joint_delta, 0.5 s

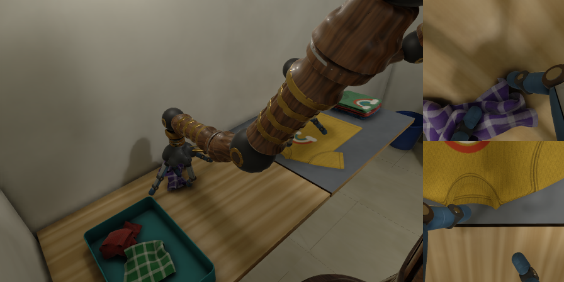R joints 62 47 -110 107 42 -87 -80, 536 -183 125, 1 0 -100, -70 71 -1, 90, tips 0 -55 179, 146 0 157, 0 55 179, -145 0 158. L joints 3 26 -7 58 3 -82 3, 728 227 18, 2 0 -100, -100 1 -2, 59, tips 0 39 178, 144 0 159, 0 -39 178, -145 0 159. Torso joints 597. Base. Camera -43 625 778, 67 -48 -57, -63 -78 -8

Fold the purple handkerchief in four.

R500500500500500500500501t500500500i500500500m500500500r499500499 L501498499522501474496472t500485501i502500498m500514501r498500499 B500500500
